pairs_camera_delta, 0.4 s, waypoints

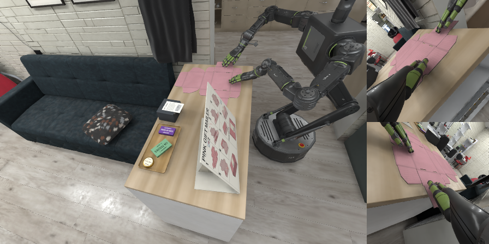R 414 -463 1355, 7 67 74, -88 39 -27, 31, tips 55 104 75, 27 144 97, 3 156 99, -18 145 98, -40 121 88. L 427 -252 1169, 8 62 78, 85 36 -38, 30, tips 56 -104 74, 27 -143 97, 5 -154 101, -17 -145 97, -40 -123 85. Base. Camera 761, -13 -64 -75

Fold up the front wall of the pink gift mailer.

R: position x=+0 y=-2 z=-2 rotation rx=+0.5 ry=+1.2 rz=-1.1 grip=-16 thumb thumb_x=+0 thumb_y=+0 thumb_z=+0 index index_x=+0 index_y=-1 index_z=+1 middle middle_x=+1 middle_y=-11 middle_z=+11 ring ring_x=+1 ring_y=-2 ring_z=+2 little little_x=-1 little_y=+2 little_z=-3 | L: position x=+0 y=-1 z=-2 rotation rx=-1.0 ry=+1.5 rz=-0.9 grip=-1 thumb thumb_x=+1 thumb_y=+1 thumb_z=+0 index index_x=+0 index_y=+0 index_z=+0 middle middle_x=+2 middle_y=+1 middle_z=-2 ring ring_x=-1 ring_y=+0 ring_z=+0 little little_x=+0 little_y=+0 little_z=+0 | base forward=+0 left=+1 turn_left=+0.0
